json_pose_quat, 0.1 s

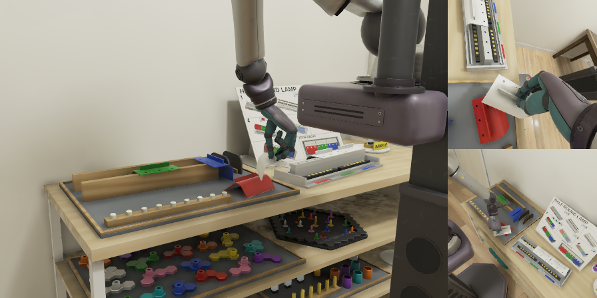R 367 24 116, 14 15 -98, -56 -81 -20, 0, tips 16 39 124, 24 53 126, 7 54 125, -10 42 56, -22 42 51. Base. Camera -451 721 369, 82 -53 -22, -55 -84 1
{"arm": {"position": [0.367, 0.024, 0.116], "rotation": [0.093, -0.949, 0.297, -0.042], "gripper": 0.000, "thumb": [0.016, 0.039, 0.124], "index": [0.024, 0.053, 0.126], "middle": [0.007, 0.054, 0.125], "ring": [-0.010, 0.042, 0.056], "little": [-0.022, 0.042, 0.051]}, "base": [0.000, 0.000, 0.000]}

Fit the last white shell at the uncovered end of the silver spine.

{"arm": {"position": [0.389, -0.033, 0.116], "rotation": [0.052, -0.896, 0.439, -0.045], "thumb": [0.018, 0.051, 0.120], "index": [0.022, 0.045, 0.123], "middle": [0.006, 0.050, 0.123], "ring": [-0.010, 0.043, 0.056], "little": [-0.021, 0.041, 0.051]}}
